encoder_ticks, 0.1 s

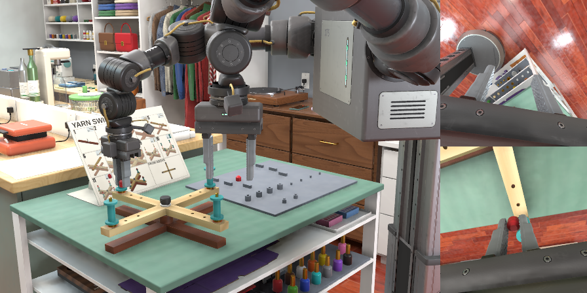R joints 91 17 -113 63 -71 11 97, 629 -220 177, -1 0 -100, -66 75 0, 19. L joints 120 40 -114 134 -71 14 76, 401 259 335, 0 0 -100, 96 -27 0, 60. Torso joints 896. Base. Camera 509 1137 600, -10 -97 -24, -99 11 -1
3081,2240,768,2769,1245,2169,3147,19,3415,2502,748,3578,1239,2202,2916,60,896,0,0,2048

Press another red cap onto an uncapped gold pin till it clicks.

3072,2141,737,2619,1248,2227,3109,0,3414,2502,748,3578,1239,2201,2917,60,896,0,0,2048
